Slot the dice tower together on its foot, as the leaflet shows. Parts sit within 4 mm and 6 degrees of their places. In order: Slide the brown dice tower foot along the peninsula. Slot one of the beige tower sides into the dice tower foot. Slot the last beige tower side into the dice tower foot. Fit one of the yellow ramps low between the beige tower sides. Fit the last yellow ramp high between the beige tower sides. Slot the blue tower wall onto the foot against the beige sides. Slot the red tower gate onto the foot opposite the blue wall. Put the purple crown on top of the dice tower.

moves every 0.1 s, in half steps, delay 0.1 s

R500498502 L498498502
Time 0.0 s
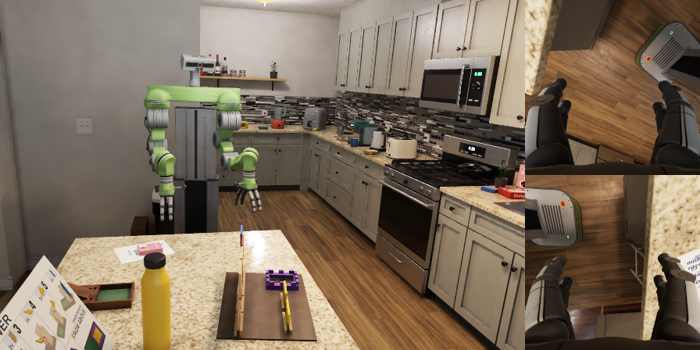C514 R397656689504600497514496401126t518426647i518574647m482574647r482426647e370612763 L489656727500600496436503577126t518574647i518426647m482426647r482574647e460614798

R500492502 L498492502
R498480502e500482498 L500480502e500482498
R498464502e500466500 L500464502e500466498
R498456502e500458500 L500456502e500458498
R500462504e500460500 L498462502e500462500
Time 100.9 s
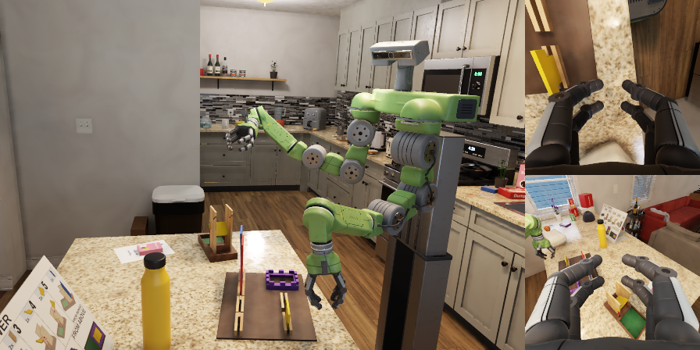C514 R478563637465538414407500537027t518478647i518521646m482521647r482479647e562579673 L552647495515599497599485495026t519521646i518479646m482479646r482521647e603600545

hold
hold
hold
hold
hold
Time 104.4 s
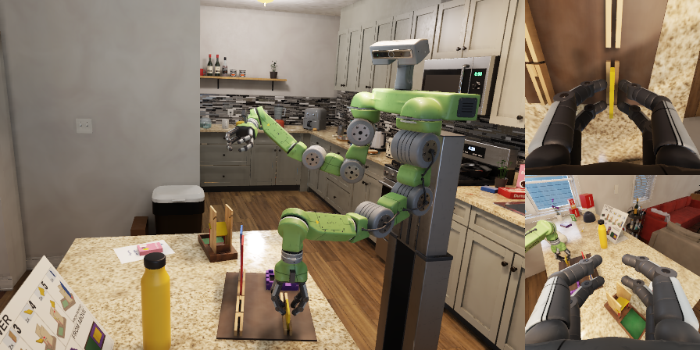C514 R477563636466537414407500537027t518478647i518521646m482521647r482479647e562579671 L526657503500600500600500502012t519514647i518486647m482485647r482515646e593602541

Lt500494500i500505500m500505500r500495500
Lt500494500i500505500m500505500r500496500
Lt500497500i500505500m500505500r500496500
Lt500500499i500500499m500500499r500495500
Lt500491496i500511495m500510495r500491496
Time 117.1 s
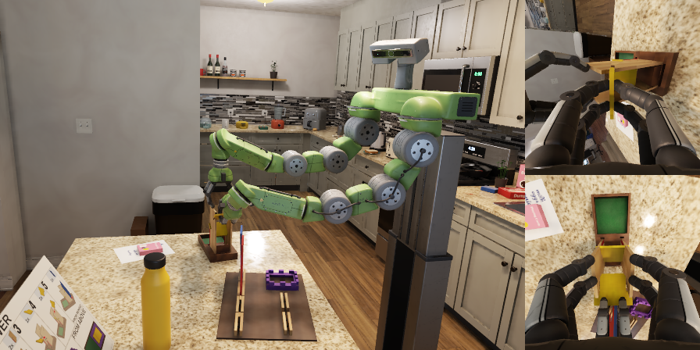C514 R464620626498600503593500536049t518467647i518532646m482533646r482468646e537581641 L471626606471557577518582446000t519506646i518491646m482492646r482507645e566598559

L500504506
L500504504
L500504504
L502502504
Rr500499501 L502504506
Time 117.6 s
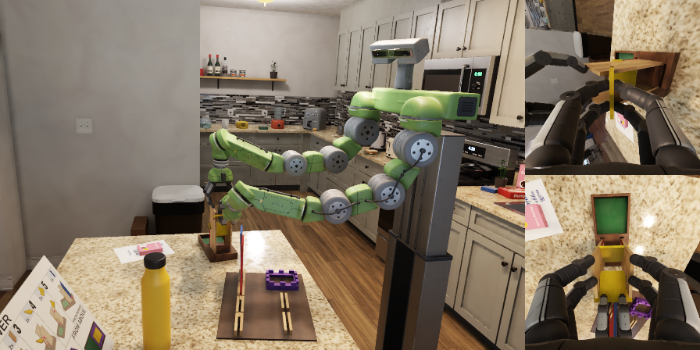C514 R464620626499600503593500536049t518467647i518532646m482532646r482468646e537581641 L471627607471557577518582446000t519506646i518491646m482492646r482507645e566598559

L500506508
Rm500503502
hold
hold
L500504508
L498508512
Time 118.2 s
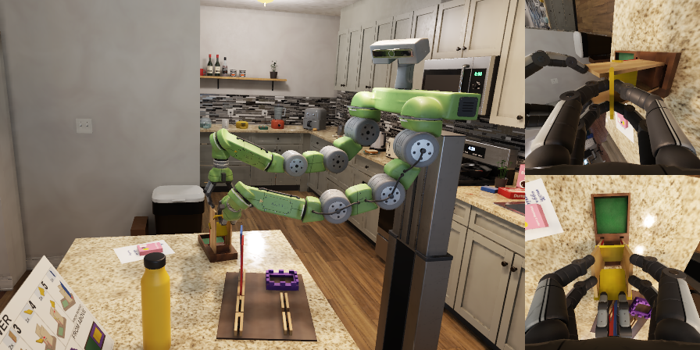C514 R464620625499600503593500536049t518467647i518532646m482532647r482467647e537581641 L470627607471556577518583446000t519506646i518491646m482492646r482507645e566598560

Rm500503501 L498510514
L496508514
L496508512
L498508512
R504508502 L498508514
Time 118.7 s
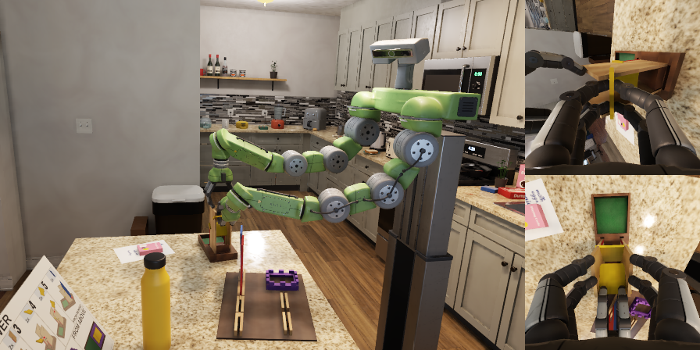C514 R464620625499600503593500536049t518467647i518532646m482532647r482467647e537581641 L469629610471556578518583447000t519506646i518491646m482492646r482507645e565598561

L498510514
L498510514
L498510514
hold
hold
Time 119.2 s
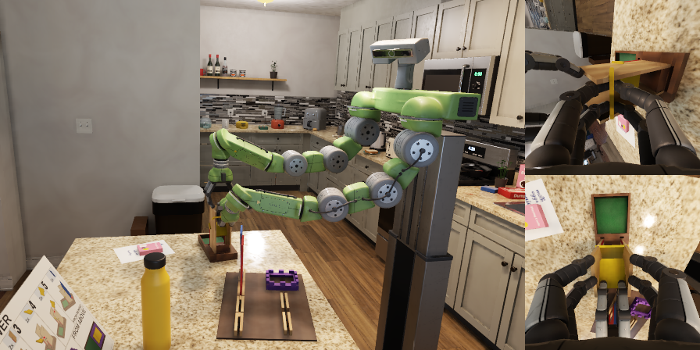C514 R464620626498600503593500536049t518467647i518532646m482532647r482467647e537581641 L469630612471556578518583447000t519506646i518491646m482492646r482507645e564597562

L500506508
L500506510
Rm500504500
hold
Rm500500499
Rm500498499
hold
Rm500498500 L500504506
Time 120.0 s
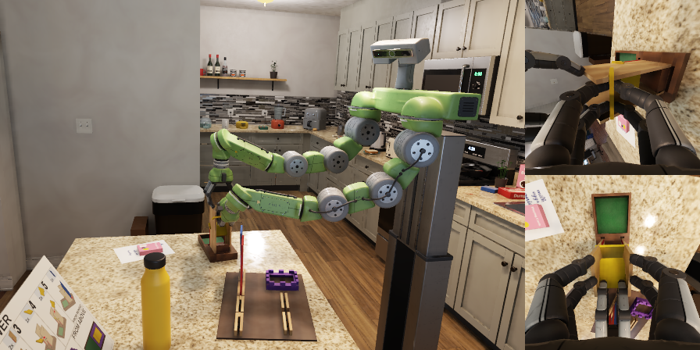C514 R464620625498600503593501536049t518467647i518532646m482534646r482467646e537581641 L468630612471556577518583447000t519506646i518491646m482492646r482507645e564597562

L500502502t500475484i500538473m500536476r500465475
Rr500500501 Lt500491496i500515493m500514494r500486494
Lt500501500i500500501m500500501r500500501
L502502504t500501500i500499500m500499500r500501500
Lt500501500i500499500m500499500r500501500
Lt500502499i500499499m500499499r500501499
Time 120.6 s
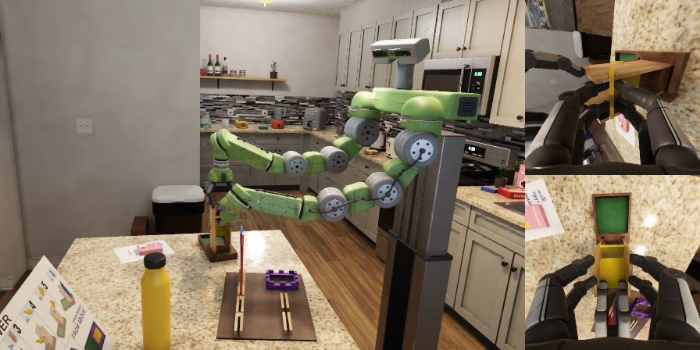C514 R464620625497600502593502536049t518467647i518532646m482533646r482468646e537581641 L468630612471556577518583446004t519508647i518489647m482490647r482509646e564597562

Lt500506499i500495499m500495499r500505499
Lt500509500i500493500m500493500r500508500
Lt500507501i500494500m500493500
Rr500499501 Li500498500m500497500r500504501
Rt500504499i500498500m500497500r500502500 L502496498
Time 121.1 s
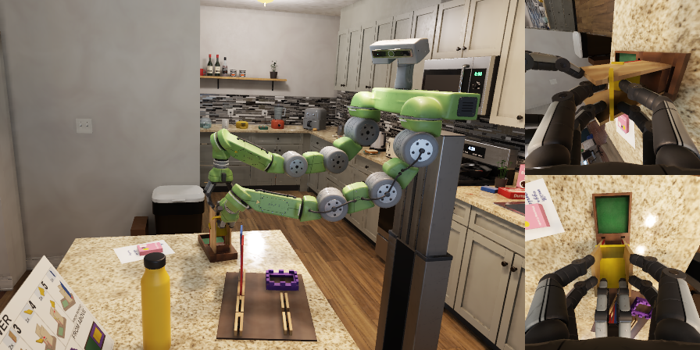C514 R464621625497600502593502536049t518467647i518532646m482533646r482468646e537581641 L468631612472557577518582446018t519516647i518482647m482483646r482516646e564597562

R506498502t500509499i500492500m500492500r500508500 L506488486
R506490502t500502500i500499500m500499500r500501500 L513478472i500501500
R504476500t500508498i500487497m500486497r500514497 L517472464
R504460498t500518493i500472489m500470489r500528489 L519468458
R506450496t500534484i500454475m500452475r500547475 L521464449502498498500
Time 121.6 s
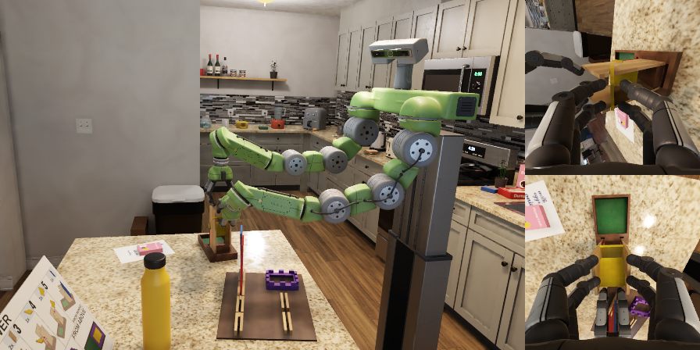C514 R464618626498600503593501536034t518475646i518525645m482526646r482476645e537580641 L470627607471557577518582446018t519517647i518483646m482483646r482517646e566598560

R510444490500502500500t500497502i500505503m500504503r500495503 L524458439506494494500t500503499i500497500m500497500r500503500
R519460468498506500500t500492506i500511508m500510507r500489507 L520452422516480480500t500508499i500492500m500492500r500508500
R529486441496510498500t500487507i500519510m500516508r500483508 L516446410527468467500t500513500i500486500m500486501r500514500
R540506415496514496500m500509503 L516446402533462459500t500517500i500483500m500483500r500517500
R546512401496518496500m500505501 L514448402535460457500t500518500i500481500m500481500r500519500
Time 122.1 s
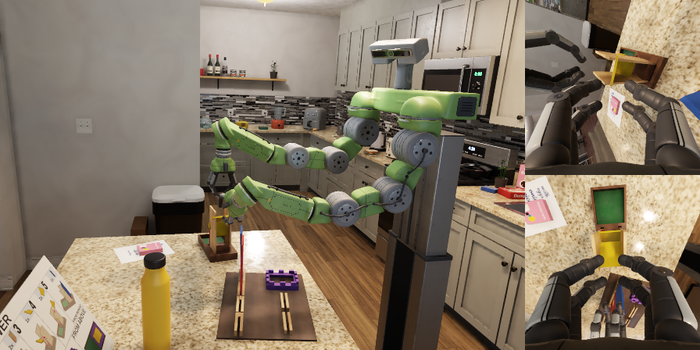C514 R467609617499600501595500531021t518480646i518518646m482518646r482482646e538572638 L475614588467551579540584463036t519527647i518474647m482474647r482526647e570598552

R549516397496520496500t500499500 L514452402535460459500t500518500i500481500m500481500r500519500
R549516397496520498500 L517454400533460459500t500518500i500480500m500481500r500520500
R549516399494518498500 L517462400533460459500t500518500i500480500m500481500r500519500
R549518399494518496500 L517468400535460459500t500518500i500481500m500481500r500519500
R546516403494518496500 L517480400535460459500t500516500i500483500m500483500r500517500
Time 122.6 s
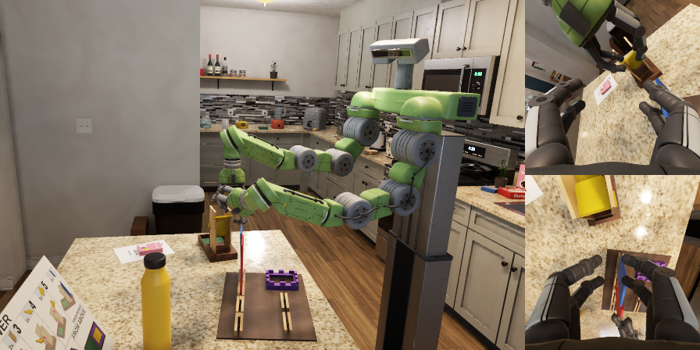C514 R479614590502600498599498514027t518478647i518521647m482521646r482478646e544573626 L478603561455541579575566508093t519555647i518446647m482446647r482554647e576595541

R542514407494518498500 L517484398533460459500
R536510427496514498500 L517492396533460459500
R525506449496510498500 L517498396535462459500
R515504476 L517500400533462459500
R506500494498502500500 L514500406531464463500
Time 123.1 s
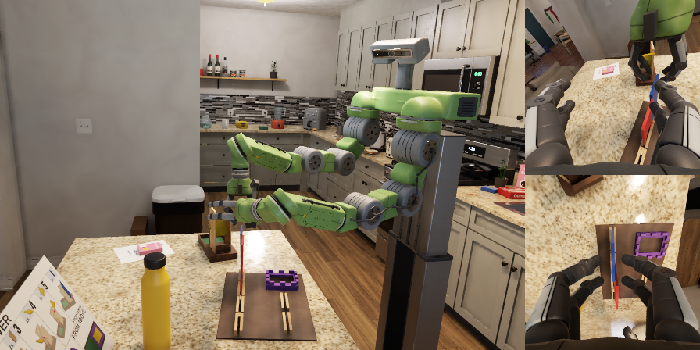C514 R488617569504600494600496502027t518478647i518521647m482521646r482478647e548572617 L481600533442536573581526552120t519568647i518432647m482432647r482568647e581592531

L512500424525470471500
R502498506 L509500448517478478500
L507498474508488488500
hold
hold
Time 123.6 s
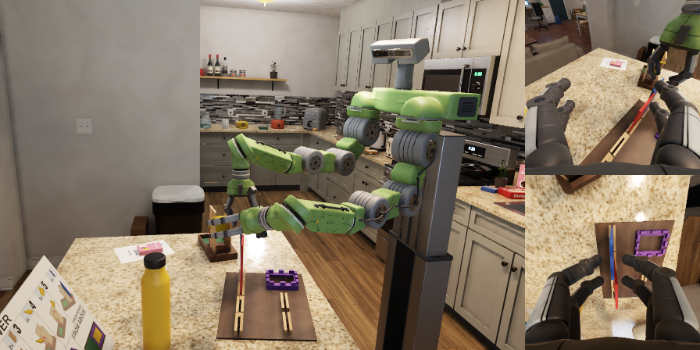C514 R488617569504600494600496501027t518478647i518521647m482521646r482478647e548572616 L483601518436537567572499570120t519568647i518432647m482432647r482568647e583588525

hold
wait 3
R502498506 L502498506
hold
hold
hold
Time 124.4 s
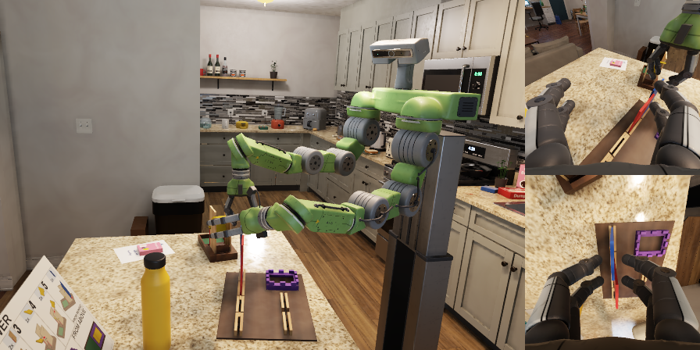C514 R488617570504600494600496501027t518478647i518521647m482521646r482478647e548572617 L483601518436537567572499570120t519568647i518432647m482432647r482568647e583588525

R504520504t500503500i500497500m500498500r500503500
R504540502t500505500i500495500m500495500r500505500
R504544502
R502534502t500504499i500494498m500494499r500506499
R502518504t500510496i500485494m500485494r500515494
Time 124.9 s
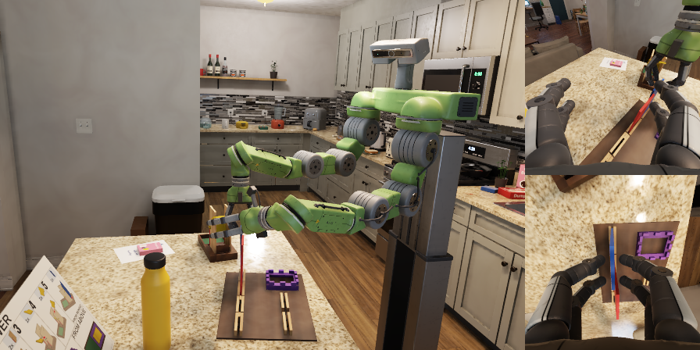C514 R488624569504600494600496501018t518483647i518517647m482517646r482482647e548576617 L483601518436537567572499570120t519568647i518432647m482432647r482568647e583588525

Rt500501500i500501500m500499500r500501500
Rt500498501i500503501m500503501r500497501
Ri500508503m500508503r500493503
R504498502t500503501i500498502m500503502r500497502
Ri500497501m500501501r500499501
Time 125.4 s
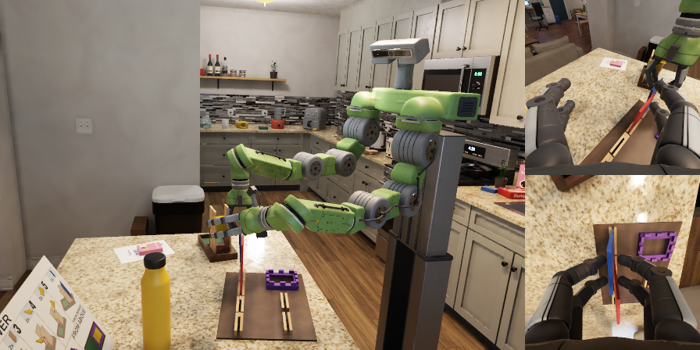C514 R488626570504600494600496501016t518484646i518516646m482516646r482484646e549577617 L483601518436537567572499570120t519568647i518432647m482432647r482568647e583588525

Rt500505500i500495500
Rt500505500i500494500
Rt500505500i500494500
Rt500505500i500494500
Rt500506497i500490495m500490496r500511496
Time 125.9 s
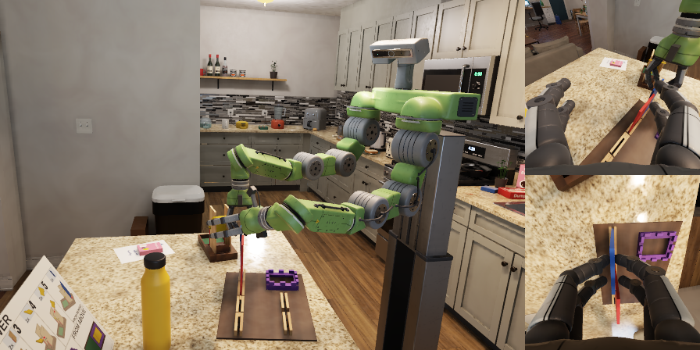C514 R488626569504600494600496501003t518491647i518510648m482516647r482484647e549577617 L483601518436537567572499570120t519568647i518432647m482432647r482568647e583588525

Rt500519489i500471482m500471485r500530485
Rt500530479i500457466m500457471r500543471
Rt500533476i500455462m500461471r500539470
Ri500456463m500462472r500538472
Rr500537472
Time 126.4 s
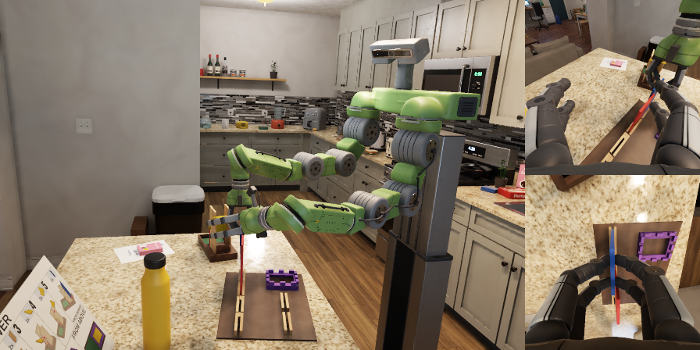C514 R488626569504600494600496501000t518493645i518508646m482508643r482493643e549577617 L483601518436537567572499570120t519568647i518432647m482432647r482568647e583588525

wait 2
R504478504
R502458504
R502446506500502500500
R500448510500506500500
R498464518500516500500
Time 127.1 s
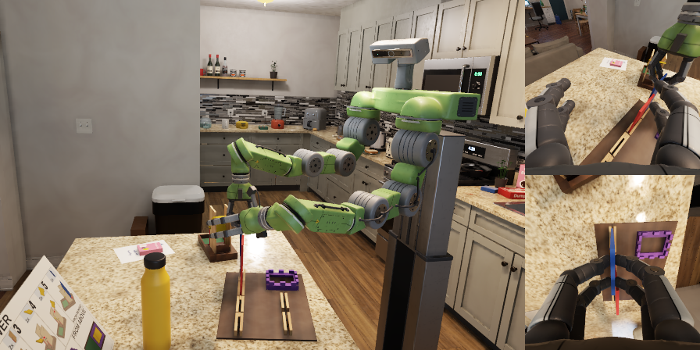C514 R488620570504600494600496501000t518493645i518508646m482508643r482493643e548573617 L483601518436537567572499570120t519568647i518432647m482432647r482568647e583588525

R493484526500524500500
R489496534500530500500
R485498538502536502500
R485498540502538502500
R489498538502538502500
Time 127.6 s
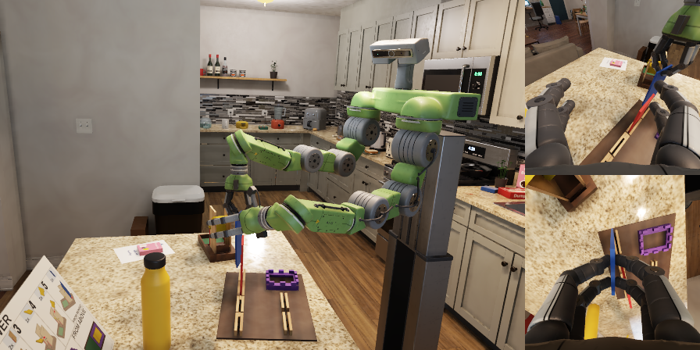C514 R484615577501600494597497475000t518493645i518508646m482508643r482493643e548571621 L483601518436537567572499570120t519568647i518432647m482432647r482568647e583588525

R487496536500538502500
R487498536500536502500
R487498536502536502500
R487498538502538502500e492508514
R487498536500538502500e494504514 Le496508498
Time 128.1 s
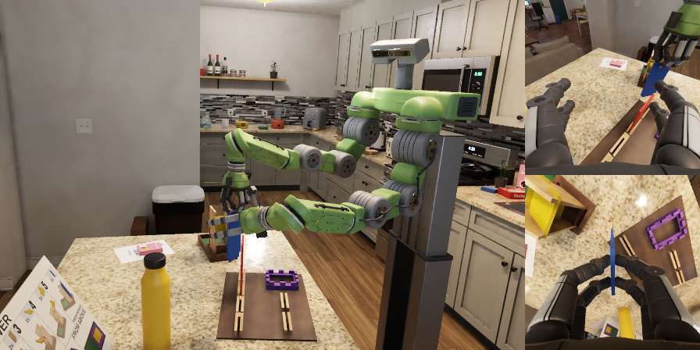C514 R480615586498600495583499444000t518493645i518508646m482508643r482493643e548572625 L483601518436537567572499570120t519568647i518432647m482432647r482568647e583589525

R487498538500538502500e492502514
R487494538502538502500e492496514
R489498538502536500500e494496512
R487498538502536502500
R487500536500536502500
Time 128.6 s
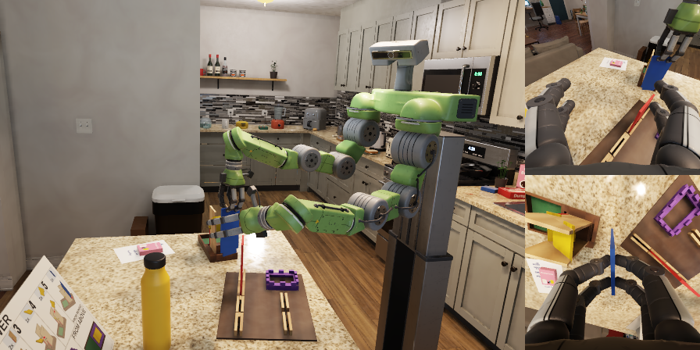C514 R476615594495600497562500422000t518493645i518508646m482508643r482493643e547572628 L483601518436537567572499570120t519568647i518432647m482432647r482568647e583589525

R487498534500534502500
R487498534500530502500
R487504538502522502500
R487512542502512500500
R489516540500504500500i500455462m500463473r500537473
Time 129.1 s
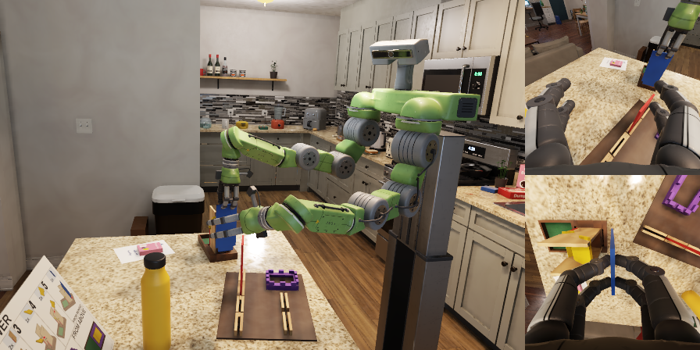C514 R472615602493600499538502408000t518493645i518508646m482508643r482493643e546571632 L483601518436537567572499570120t519568647i518432647m482432647r482568647e583589525

R491516534
R495508522
R500502510
hold
R504498502
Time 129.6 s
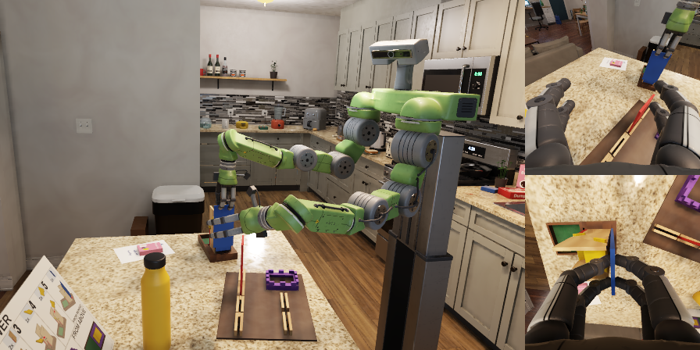C514 R470618609493600499536502407000t518493645i518508646m482508643r482493644e545573635 L483601518436537567572499570120t519568647i518432647m482432647r482568647e583589525

hold
hold
hold
R502502506498500500500
R502506508
R502508508
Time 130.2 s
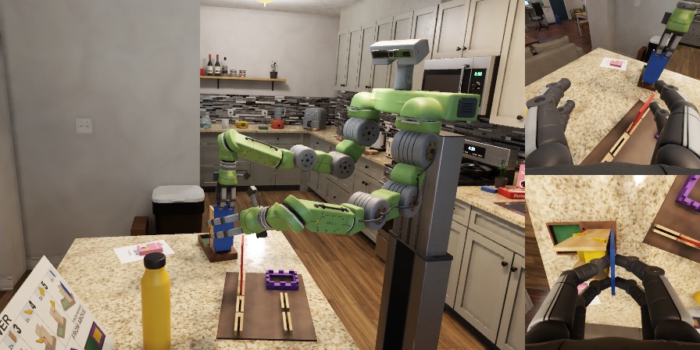C514 R470619609493600499536501407000t518493645i518508646m482508643r482493644e545574635 L483601518436537567572499570120t519568647i518432647m482432647r482568647e583589525

R502508506
R504506504498500500500
R504506504
R502508504
R502510504
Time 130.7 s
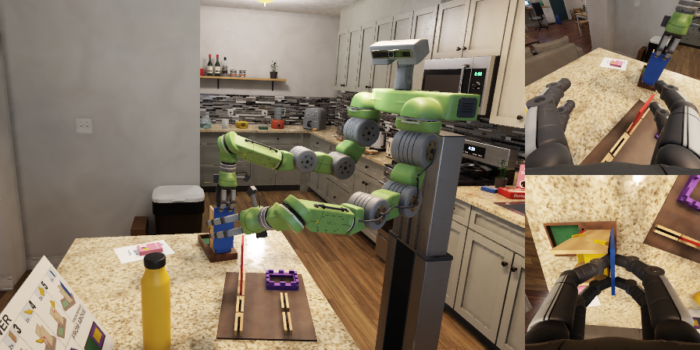C514 R470621610494600498536500407000t518493645i518508646m482508643r482493644e546575636 L483601518436537567572499570120t519568647i518432647m482432647r482568647e583589525

R502514504
R502518504
R502520504498500498500
R504520504
R504516504
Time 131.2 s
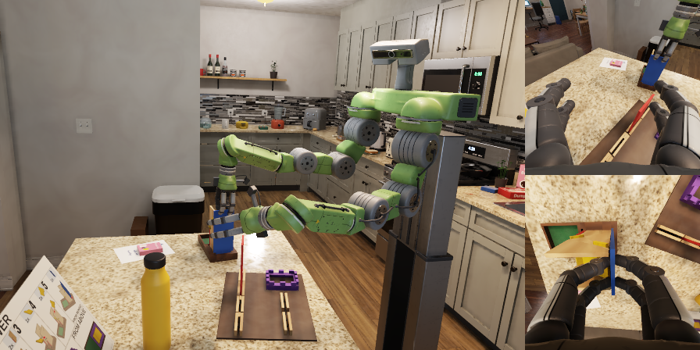C514 R470624610494600497536500407000t518493645i518508646m482508643r482493643e545577636 L483601518436537567572499570120t519568647i518432647m482432647r482568647e583589525

R504510502
hold
hold
R502508504
R502512504
hold
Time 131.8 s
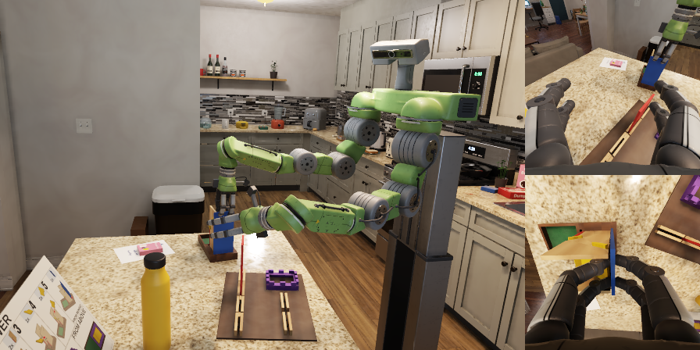C514 R470626610494600497536499407000t519494645i518508646m482508643r482493643e545578637 L483601518436537567572499570120t519568647i518432647m482432647r482568647e583589525

Rt500531478r500536474
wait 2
R502508502
R502504502500500500500t500524485i500463474m500470482r500529482
R502502502t500509495i500486493m500489495r500511495
Rt500499500i500500501m500500501r500500501
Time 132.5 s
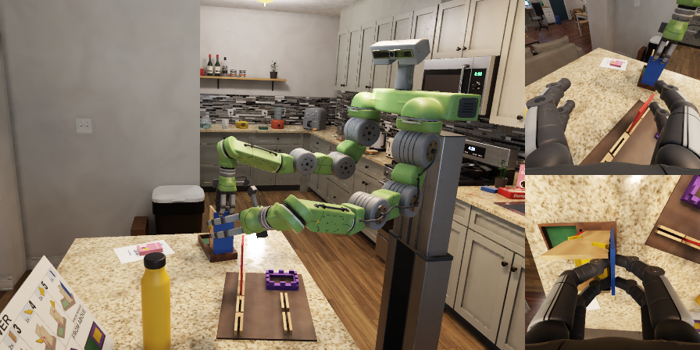C514 R469626610494600497536499407000t519493645i518508646m482508644r482493644e545577636 L483601518436537567572499570120t519568647i518432647m482432647r482568647e583589525

Rt500499500i500501500m500501500r500499500
R504504504t500498500i500501500m500501500r500499500
Rt500498500i500501499m500501499r500498499
Rt500492500i500506499m500505500r500494500
Rt500489501i500508499m500509501r500491501
Rt500487502i500508500m500511502r500492502
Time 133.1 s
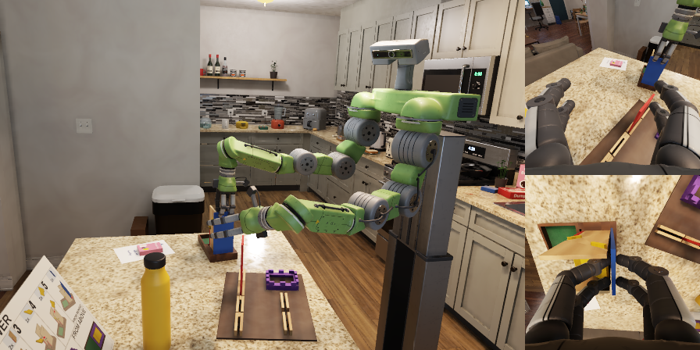C514 R469626610494600497536499407006t519491644i518513646m482513644r482488644e546578637 L483601518436537567572499570120t519568647i518432647m482432647r482568647e583589525

Rt500486504i500504501m500506502r500496502
R502498506t499486504m500501502 L504496502
R502482506t499487504m500498501r500499501 L514490492500496500500
R504464506t499487504 L528482481498490500500
R510454490500492502500t500500501i500495499m500496499r500504499 L547472467498486500500
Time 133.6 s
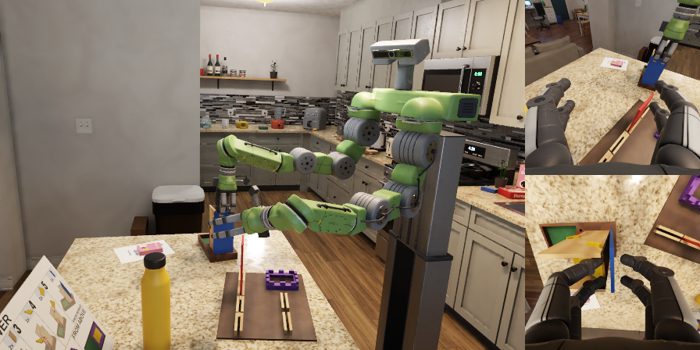C514 R470623610494600497536499407026t518477647i518519647m482519647r482482646e545577636 L485600516434537565570499571120t519568647i518432647m482432647r482568647e584589525

R517454472500484502500t501512497i500488496m500490496r500511496 L561464456500484500500
R525464451502474504500t501505499i500500499m500500499r500499500 L571458446500482500500
R528472435502468506500t500502500i500503501m500502501 L571458444500480500500
R528478429504464506500i500507502m500506502 L569460444500480500500
R528480429504462504500t500498500i500506501m500505501r500495501 L567460446500482500500
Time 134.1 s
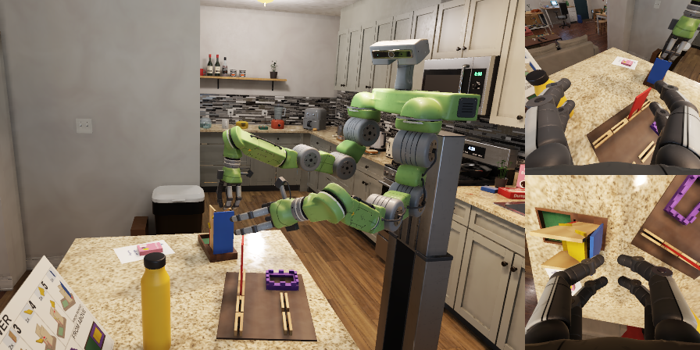C514 R474614599491600497554502416019t519481647i518516646m482517646r482483646e548573632 L500591503424538553557500582120t519568647i518432647m482432647r482568647e595590525

R526484431502462504500m500504500r500496500 L565460450500482500500
R526486433502462504500t500498499i500503500m500503500r500497500 L559462453500482500500
R526490433502464506500t500499500 L549470465500486500500
R528492433502464506500t500499500 L535478477500492500500
R526500435502462504500 L518488488498496500500
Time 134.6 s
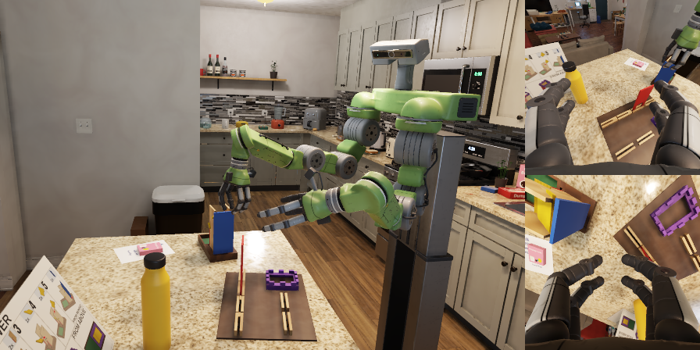C514 R480611580488599497579507439026t518479646i518521646m482521646r482479646e550571622 L515582490417538541544500590120t519568647i518432647m482432647r482568647e604589525

R524502435502462504500e503506464
R522508437504464504500
R522512439504464504500
R519512440502464504500 L502496504
R521516441502462504500
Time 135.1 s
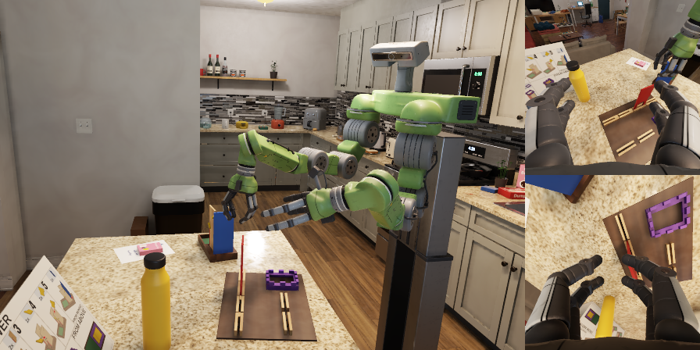C514 R486613560486599496595512472026t518478646i518521646m482521646r482479646e552572611 L516581489417538540543500590120t519568647i518432647m482432647r482568647e604589524

R521516443502464504500
R521516447502466504500
R517514456502474504500
R511508470500482504500
R506502488500490502500
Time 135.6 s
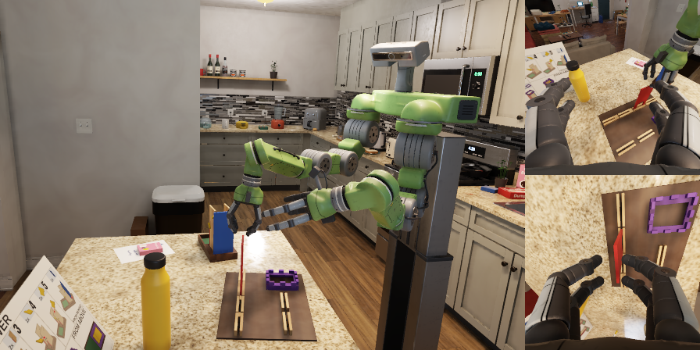C514 R490617548485599494599515497026t518478646i518521646m482521646r482479646e553572605 L516581489417538540543500590120t519568647i518432647m482432647r482568647e605589524

hold
hold
hold
hold
hold
R504520500t500502500i500497500m500498500r500502500
